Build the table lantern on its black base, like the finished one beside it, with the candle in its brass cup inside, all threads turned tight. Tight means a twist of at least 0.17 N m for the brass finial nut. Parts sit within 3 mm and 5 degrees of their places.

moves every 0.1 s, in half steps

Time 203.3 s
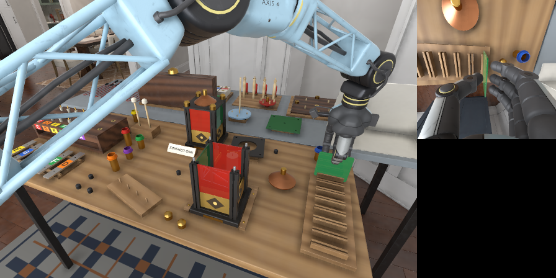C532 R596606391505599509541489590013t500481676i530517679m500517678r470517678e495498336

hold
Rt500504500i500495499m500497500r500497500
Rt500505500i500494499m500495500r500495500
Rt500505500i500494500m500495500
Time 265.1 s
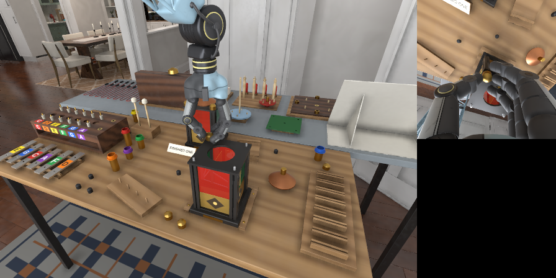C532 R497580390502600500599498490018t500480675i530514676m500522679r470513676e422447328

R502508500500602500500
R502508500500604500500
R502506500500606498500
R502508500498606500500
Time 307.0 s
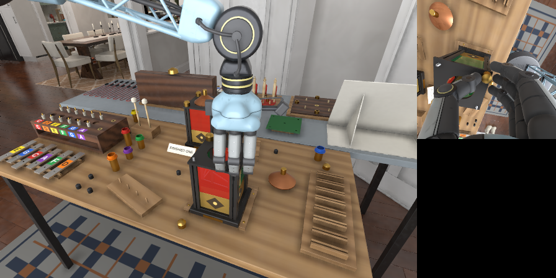C532 R512581354500600498492498400024t500476676i530515676m500524679r470516676e402479363

R498502500500398500500t500496500i500507501m500504500r500507501e510442454
R500500498500398500500t500496499i500507501m500502499r500507501
R502500498500398500500t500497499i500506501m500500499r500506501
R500502500500398500500t500499500m500498500e520440443
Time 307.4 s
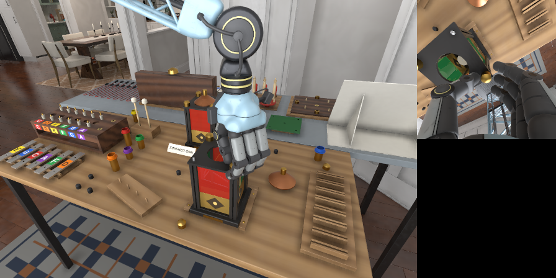C532 R512581354501600498551498414030t500473676i530522677m500527678r470522677e405467354

R500502500500396500500
R500502500500394500500e524446440
R500500500502394500500
R500502500502394500500
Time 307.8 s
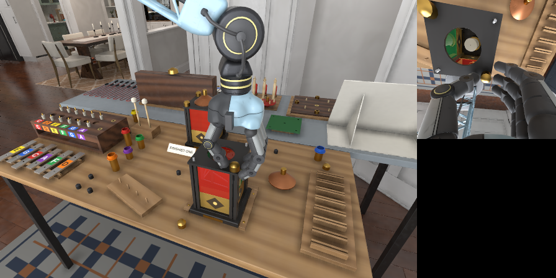C532 R512581354501600499598499479029t500473676i530524678m500525678r470524678e411456342

R500502500500394500500e532454439
R500502500500394500500i500501501
R500500500500394500500
R500500500500394500500e533466445
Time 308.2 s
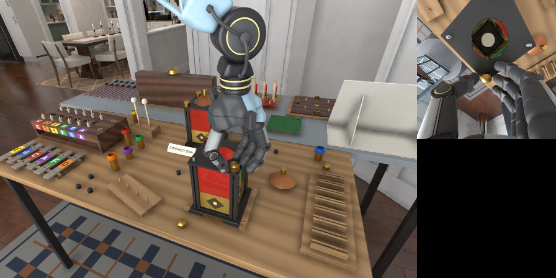C532 R512581354501600500587499550029t500473676i530525678m500525678r470524678e418448330

R502502500500394500500
R500502500500396500500e528476454
R500502498502398500500
R500500500500400500500
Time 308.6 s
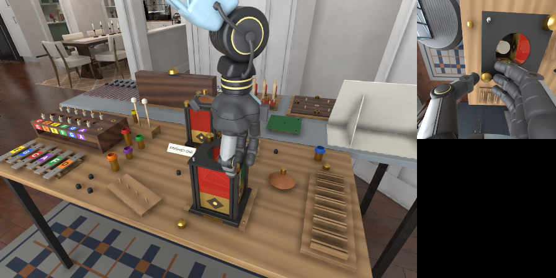C532 R512581354501600501531499595029t500473676i530525678m500525678r470524678e424443321

R500502500500398500500e525486464
R502502500500398500500
R500502500500398500500
R500500500500400500500
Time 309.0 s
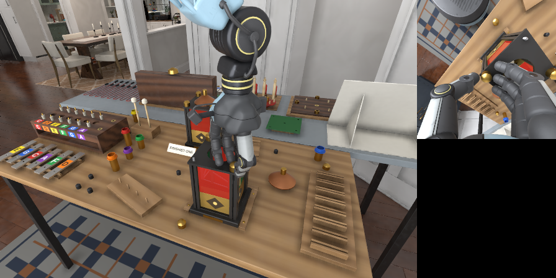C532 R512581354500600501462499593029t500473676i530525678m500525678r470524678e430441314

R500502500500400500500
R500502500500400500500e517494477
R500502500500402500500
R500504500500402500500
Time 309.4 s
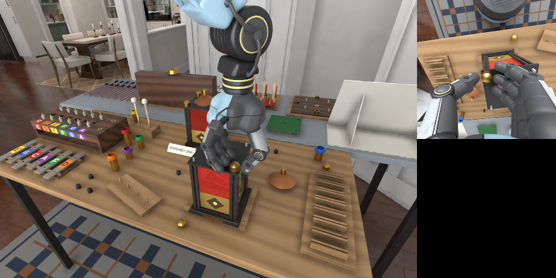C532 R512581354499600500412499547029t500473676i530525678m500525678r470524678e434440310

R500502500500402500500
R500502498500408500500
R500502500500440500500
hold
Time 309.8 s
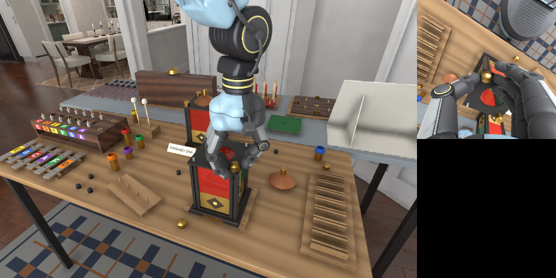C532 R512581354499600499401499490029t500473676i530525678m500525678r470524678e437439306

R500502500
hold
R498502500500500500500
R500502500t500504500i500496500m500496500r500498501
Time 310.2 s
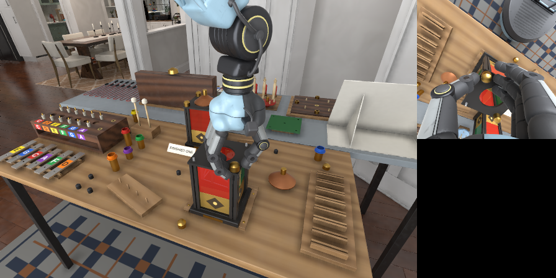C532 R512581354499600500401499488029t500473676i530525678m500525678r470524678e437439306

Rt500505500i500494500m500494500r500496501
Rt500505500i500494500
Rt500501500i500499500m500499500r500499500
Rt500510497i500496498m500494498r500495498
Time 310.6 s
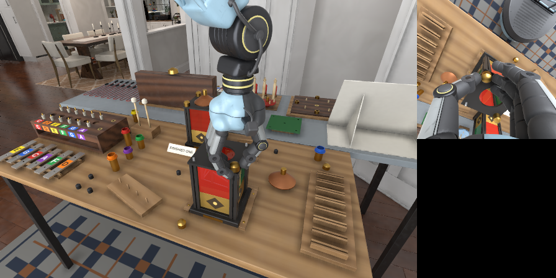C532 R512581354499600499401499488022t500476676i530520678m500522679r470521679e437439306

Rt500519492i500491496m500489496r500491496
R500502500500508500500t500522490i500489496m500486495r500489496
R498502500500520500500t500518492i500493498m500487495r500494498
R494500499500544500500t500517493i500496499m500484495r500496499e485500508
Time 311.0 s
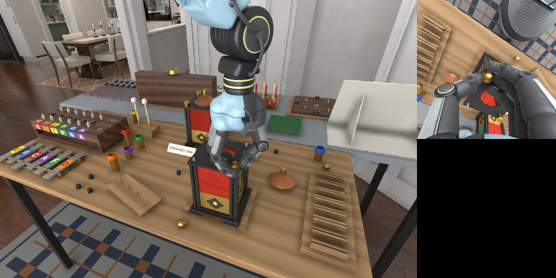C532 R513581354499600500400499494018t500480674i530510675m500522679r470511675e437439306

R494500499500572500500t500515494i500499500m500485495r500499500
R494502501500592500500t500514495i500501501
R496502501500600500500t500512496m500487496r500502501
R496502501500600502500t500511496i500502501e477504519
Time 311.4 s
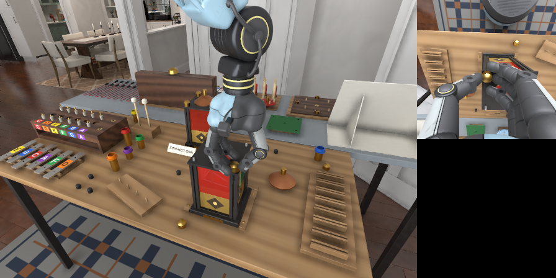C532 R513581354499600500412499548019t500480675i530510675m500522679r470511675e434440309

R496502501500600502500t500510496m500488496r500502501
R496502503500600500500t500509497i500503501m500489497r500502501
R496502503500602500500t500508497r500502501
R496502503500602500500t500507498m500490497r500502501e472506528
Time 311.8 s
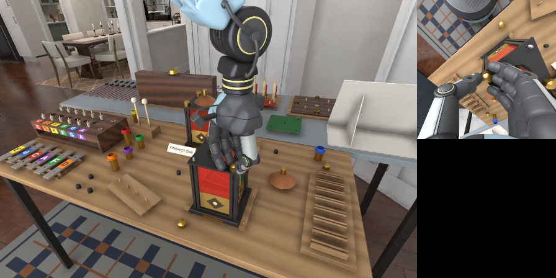C532 R512581354500600501463499593019t500479675i530512676m500522679r470513676e430441314

R498504502500602500500
R499504504500602500500
R498504502500602500500i500501500m500491497r500501500e468514533
R498504502500604500500t500507497
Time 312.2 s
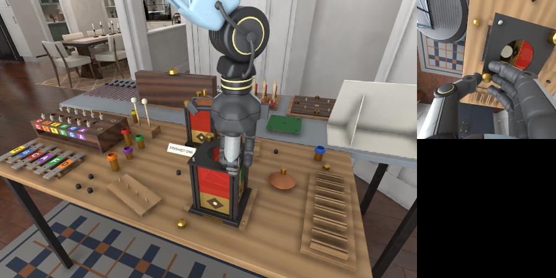C532 R512581354500600501531499595019t500479675i530513676m500522679r470514676e425443320

R499504504500604500500t500506498i500501500r500501500
R500504502500606500500t500507498e462522548
R500504502500606500500t500508497m500490497
R500504502500608498500t500509497i500499500r500499500e458532557
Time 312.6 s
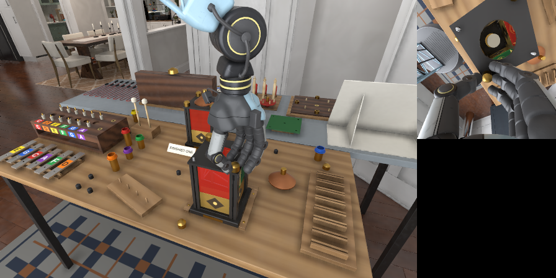C532 R512581354501600500586499551019t500479675i530514676m500522679r470515676e418448330

R500504502500610498500
R500504502500610500500t500509497m500489497e458544562
R502504502500608500500
R502504502500608500500
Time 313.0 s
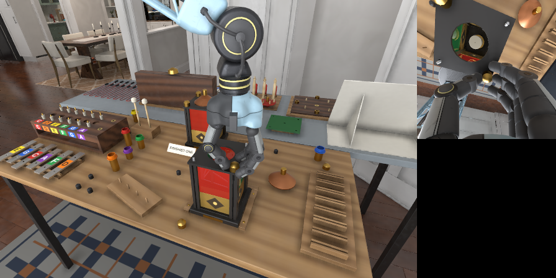C532 R512581354501600499598499479019t500479675i530513676m500522679r470514676e410456342

R502504500500606500500t500507498i500501500m500490497r500501500e466554561
R502504500500606500500t500506498
R502504500500604500500
R502504500500604500500e476560558
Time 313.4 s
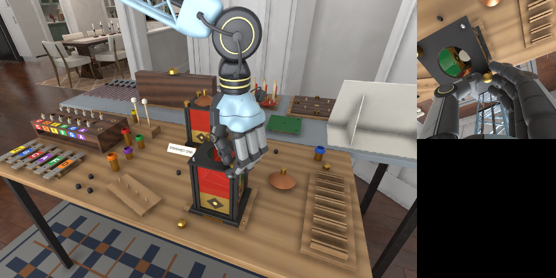C532 R512581354501600499559498419019t500479675i530514676m500522679r470515676e405467353

R502504500500604500500
R502504500498602500500t500508497
R500504498500600500500r500499500e484562547
R500504498500600500500i500499500m500490496
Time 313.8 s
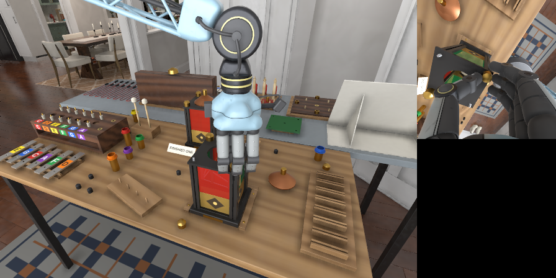C532 R512581354500600498493498400019t500479675i530514676m500522679r470515676e401479363

R500504498500588500500t500509497
R500504498500552500500
hold
hold
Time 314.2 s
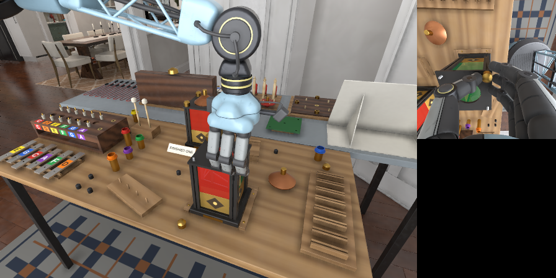C532 R512581354500600499455499411019t500479675i530513676m500522678r470514676e400485368

R500502498498500502500t500507498m500491497
R500500498498494502500t500503499m500496499
R500502498500462500500t500499500m500501500e502482486
R498502498500428500500i500501500r500501500
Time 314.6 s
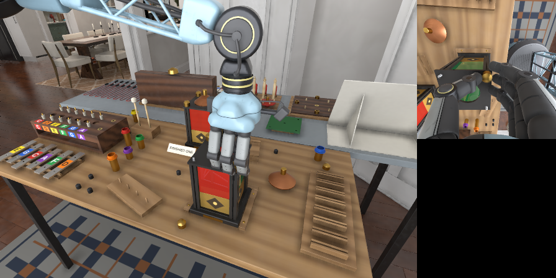C532 R512581354500600498463498407021t500478676i530513676m500522679r470514676e401484367

R498502498500406500500t500499500i500502500m500501500r500502500
R500500498500400500500m500501500e510438454
R500502498500398500500t500498500i500503500m500502500r500503500
R500502500500398500500t500496499i500504500m500504499r500504500
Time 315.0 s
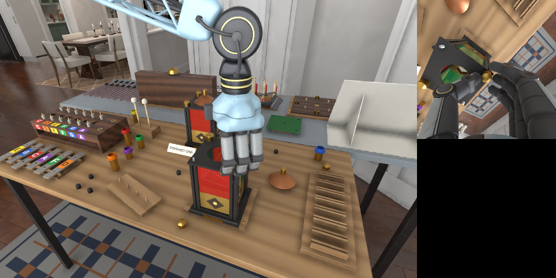C532 R512581354500600498520498402024t500476676i530515676m500524679r470516676e403473359

R500502500500398498500m500502499e517440447
R502500500500398498500t500498500i500506501m500501500r500505501
R498502500500396500500i500506501r500505501
R500500500500394500500i500505501m500499500r500505501e527444438
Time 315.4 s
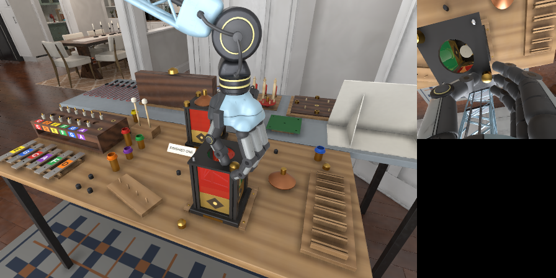C532 R512581354502600498579498439030t500473675i530520677m500526678r470521677e407461348

R502500498500394500500i500504501
R500502502500394500500
R500502500500394500500e533454437
R500502500500394500500
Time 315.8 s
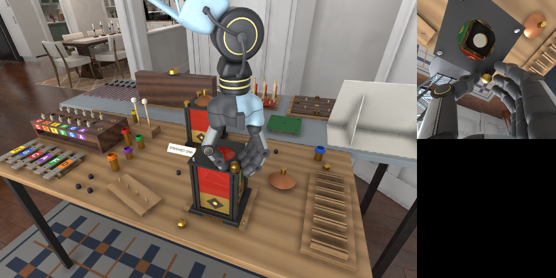C532 R512581354502600499600498508029t500473676i530524678m500525678r470524678e414451335

R498500500500396500500
R500500500500396500500e533468445
R502502498502394500500
R500502500500394500500
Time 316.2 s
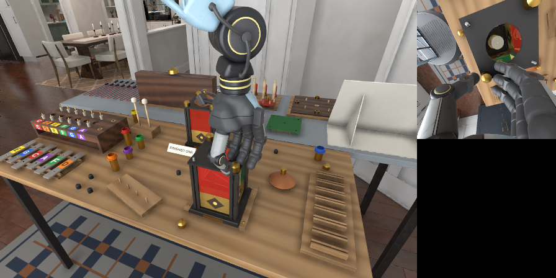C532 R512581354501600501562499579029t500473676i530525678m500525678r470524678e421445325

R500502500500398500500e528482458
R500502500500400500500
R500502500500398500500
R502500500500398500500
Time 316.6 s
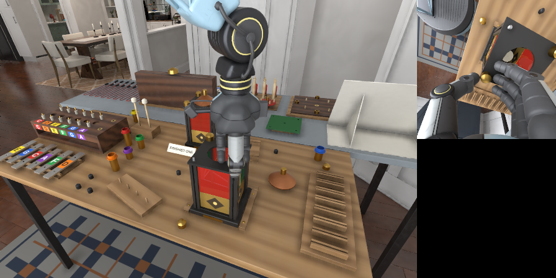C532 R512581354501600501495499600029t500473676i530525678m500525678r470524678e427442317

R502502500500398500500e522490473
R500502500500398500500
R498502500500400500500
R500500500500402500500
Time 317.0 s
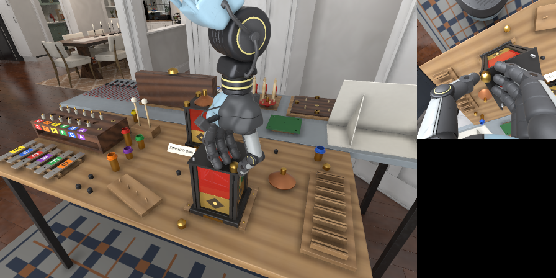C532 R512581354500600501431499573029t500473676i530525678m500525678r470524678e432440311

R500502500500402500500
R500504500500402500500e516496482
R500502500500402500500
R500502500500410500500
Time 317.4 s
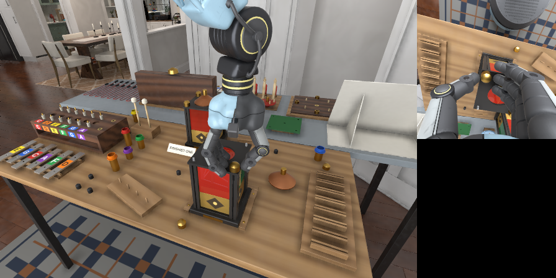C532 R512581354499600500401499513029t500473676i530525678m500525678r470524678e436439308

R500502500500444500500
R500502498500478500500
hold
R500502500
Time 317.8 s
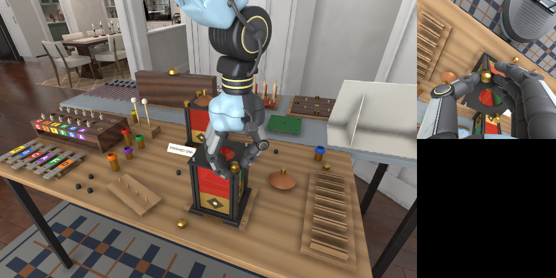C532 R512581354499600500401499488029t500473676i530525678m500525678r470524678e437439306

hold
hold
Rt500501500i500499500m500498500r500499500
Rt500504500i500496500m500495500r500496500
Rm500495500
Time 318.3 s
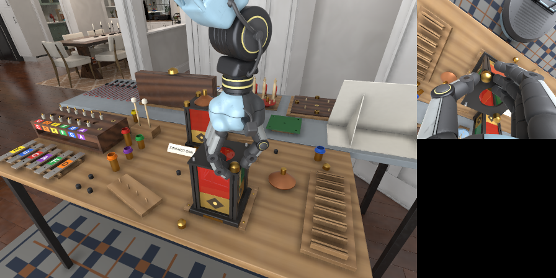C532 R512581354499600500401499488027t500473676i530524678m500524678r470524678e437439306

Rt500504500i500496500m500495500r500496500
Rt500499500i500500501m500499499r500500501
Rt500510497i500496499m500494498r500496499
Rt500521491i500490496m500489495r500491496
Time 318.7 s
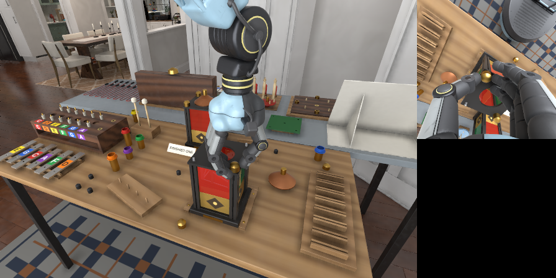C532 R512581354499600500401499488020t500477675i530519678m500521678r470519677e437439306

Rt500528487i500486494m500484494r500487494
R498502498500504500500t500525488i500490496r500491496
R496502499500514500500t500523490m500482494r500494499
R496502499500532500500t500520491i500498500m500481494r500498501
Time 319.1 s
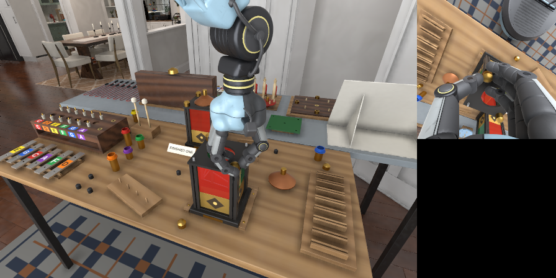C532 R513581354499600500400499494018t500482674i530507673m500523678r470508673e437439306

R496504499500562502500t500518492i500500501r500500501
R494504499500586502500t500516494i500502501m500482494r500502501e480504517
R494504499500598502500t500513495i500503502m500483495r500503501
R494504501500600500500t500511496i500504501m500486496r500504501
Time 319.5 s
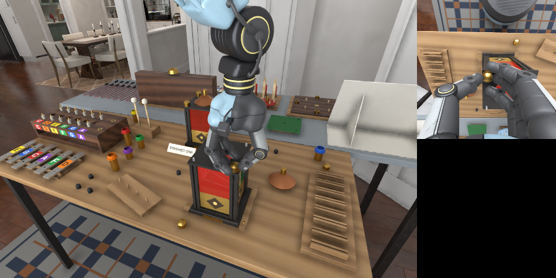C532 R513581354499600501413499549018t500481674i530509674m500523679r470509674e434440309

R494504501500602500500t500510496i500504501m500485495
R494506503500602502500t500509497i500503501m500486495r500503501
R496506503500600502500t500508497e476508530
R496504503500600502500t500510497m500487496
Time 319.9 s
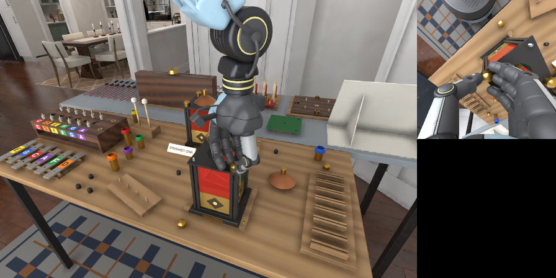C532 R513581354500600501464499593018t500480675i530512675m500522678r470512675e431441313

R496504503500600500500t500511496
R498506502500602500500
R499506504500604500500t500511496e469514537
R499506504500604500500t500510496
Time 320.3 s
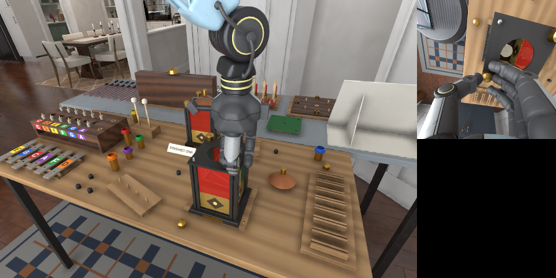C532 R512581354501600501533499594018t500480675i530513675m500522679r470513675e425443319

R499506504500604500500e464520546
R501506504502606500500
R501506504502606500500
R501504504500608500500e461532556
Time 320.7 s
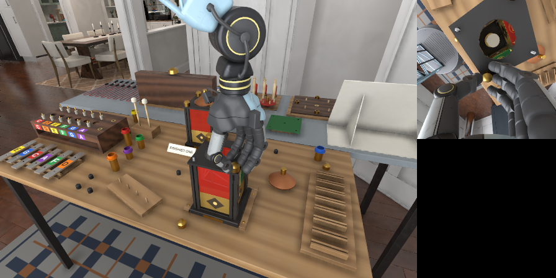C532 R512581354501600501587498549018t500480674i530513675m500522679r470513675e419447328

R503506504500610500500
R503506504500610500500t500511496i500499500m500485495r500499500
R502504502500610500500e460546562
R504506501500608500500
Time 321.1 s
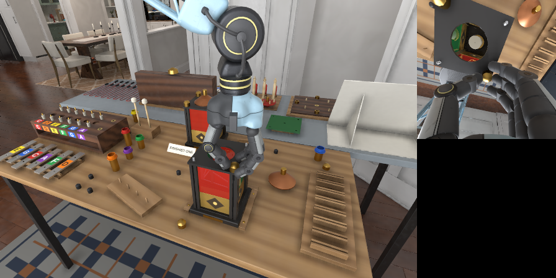C532 R512581354501600499597499477018t500480675i530512675m500522679r470512675e412455340

R503506504500606498500e463556566
R504504501500606498500
R504506501500606500500
R504506499500606500500t500510497i500501500m500486495r500501500e476562558
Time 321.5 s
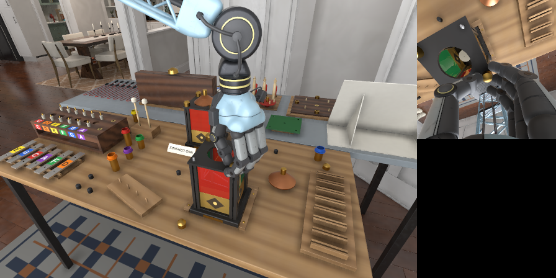C532 R512581354501600499557499418018t500480675i530512675m500522679r470512675e405465352

R504504499500604500500
R502506500498602500500t500510497e480566555
R504506497498602500500
R504506497498602500500e486564546
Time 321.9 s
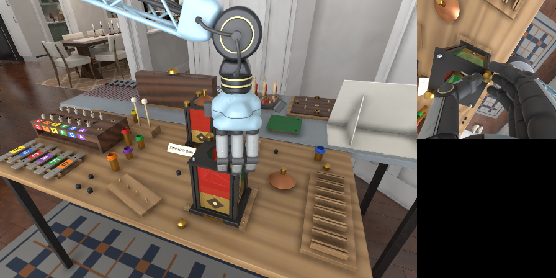C532 R512581354500600498500498400018t500480675i530512675m500522679r470513675e402478362

R502506498500596500500
R502506498500566500500
R502506498500530500500
hold
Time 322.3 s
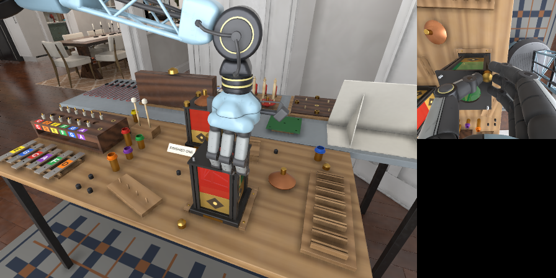C532 R512581355500600499455499411018t500480675i530513675m500522678r470513675e401485367

hold
R500504498t500507498m500489497
Rt500503499m500496499
R500502498t500499500m500501500
R500498498i500501500r500501500
R500476498498496500500i500502500m500501500r500502500e493492495
R498454498500484500500t500499500i500502500m500501500r500502500e490478485
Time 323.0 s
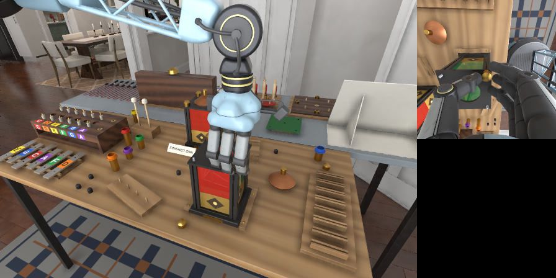C532 R512579354499600498456498410021t500478675i530513675m500523679r470513675e400485367

R492448499500454500500t500497500i500505501m500503500r500505501
R484462498500422502500t500493501i500511502m500506500r500510502
R478476499498404502500i500511502m500504499r500511502
R471484498498398500500t500495500i500508501e481428434
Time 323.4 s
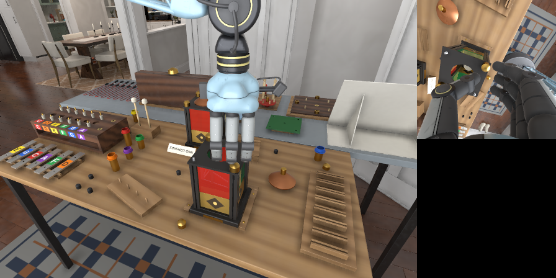C532 R510571354500600498491498400029t500474676i530521677m500527679r470520677e398473358

R469490498500398500500t500497500i500505501r500505501e480430432
R469494498500396500500e488430427
R473496498498398500500e495430424
R473496498498398500500e499434419
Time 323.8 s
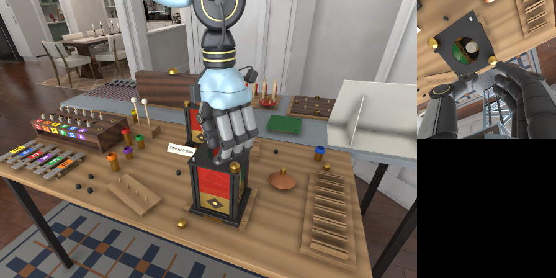C532 R504568354501600498559498419034t500471676i530527678m500528678r470527678e395459344

R471498498498398500500e504436417
R473500498498396500500e510438414
R473500498498396500500e516440413
R473502498498398500500e520446410
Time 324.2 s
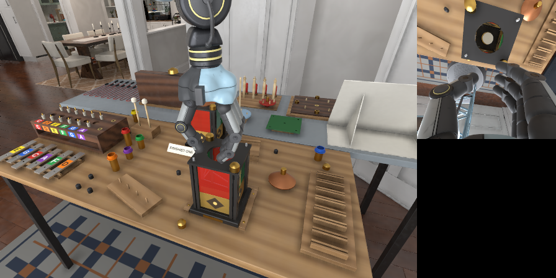C532 R498568353503600497599497486034t500471676i530527678m500528678r470527678e397447327

R473504498500398500500e524450410
R475504497500398500500
R475502497500398500500
R475504497500398500500
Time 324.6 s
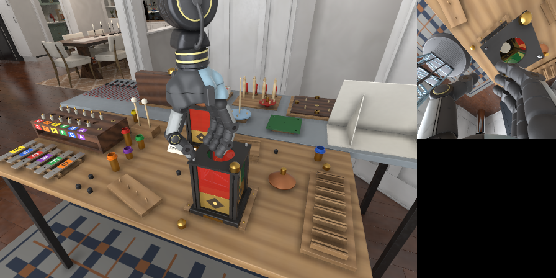C532 R493568353504600499584497554034t500471676i530527678m500528678r470527678e403438310

R475504497500398498500e533470421
R475506497500398498500e528476429
R474506500500396498500
R473508498500398500500
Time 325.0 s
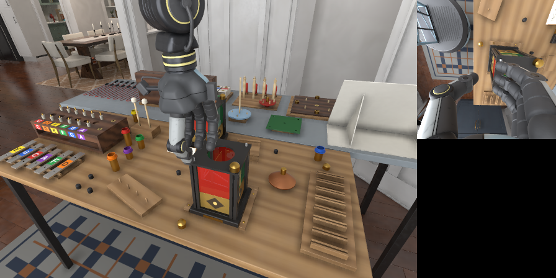C532 R488569353505600502527497596034t500471676i530527678m500528678r470527678e409433296

R475508497500400500500
R473510498500402500500
R473512498500404500500
R475512497502408500500
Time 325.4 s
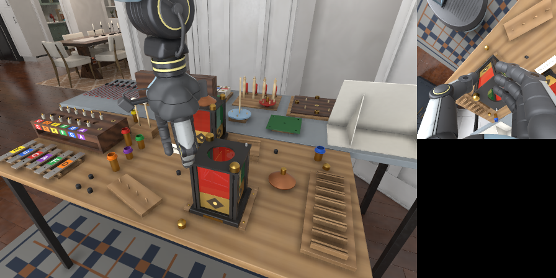C532 R483570352503600504460497592034t500471676i530527678m500528678r470527678e414431287

R475514497502410500500
R473518498502410500500
R475534497500420500500
R480570499500442500500e496512555
